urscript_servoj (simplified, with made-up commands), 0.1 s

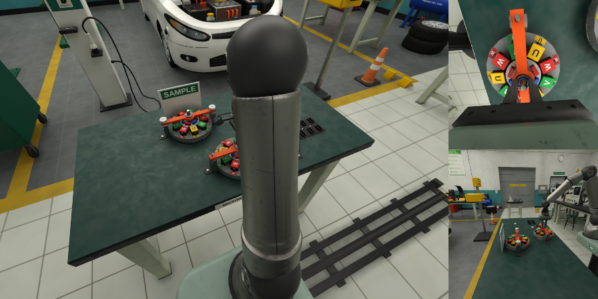R joints 4 20 -18 116 9 45 62, 454 -148 105, 0 0 -100, 100 0 0, 22. Torso joints 503. Camera 3 119 671, 60 -26 -75, -40 -91 0
servoj([0.0748, 0.3533, -0.3150, 2.0289, 0.1525, 0.7821, 1.0865])
rq_move(204)
set_torso([0.503])

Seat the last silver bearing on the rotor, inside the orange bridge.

servoj([0.0708, 0.3341, -0.3192, 2.0260, 0.1460, 0.8002, 1.0917])
rq_move(205)
